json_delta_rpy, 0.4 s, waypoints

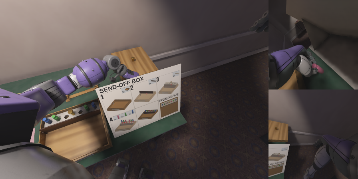R 447 -208 1255, 1 1 -100, 100 0 1, 96, tips 15 -12 123, 21 106 124, 4 106 125, -13 107 122. L 481 150 857, 1 0 -100, -39 92 0, 10, tips 16 -34 124, 23 -61 126, 7 -58 125, -10 -41 57. Base. Head 18 55. Camera 108 22 1391, 54 18 -82, 31 -95 0

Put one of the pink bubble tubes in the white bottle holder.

{"right": {"position": {"x": -0.2, "y": -0.1, "z": 0.2}, "rotation": {"roll": -0.3, "pitch": -0.7, "yaw": 0.0}}, "left": {"position": {"x": -1.3, "y": 10.8, "z": 36.9}, "rotation": {"roll": -0.1, "pitch": 0.5, "yaw": 0.5}, "grip": 0.00, "thumb": {"thumb_x": 0.4, "thumb_y": -8.6, "thumb_z": -2.4}, "index": {"index_x": -0.9, "index_y": 4.4, "index_z": -1.2}, "middle": {"middle_x": -0.3, "middle_y": 4.9, "middle_z": -2.1}, "ring": {"ring_x": 0.0, "ring_y": -0.1, "ring_z": -0.2}}, "base": {"forward": 0.0, "left": -0.1, "turn_left": 0.0}, "head": {"pan": -0.4, "tilt": 0.3}}
